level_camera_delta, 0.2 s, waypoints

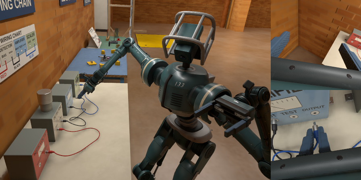R -356 683 1303, -65 76 -7, -11 0 99, 11. L 250 351 535, -84 24 -48, -48 5 88, 110. Base. Camera 755, 2 43 90, 100 -5 0

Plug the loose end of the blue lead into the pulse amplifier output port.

R490509502501507501489 L500500500 B500500500
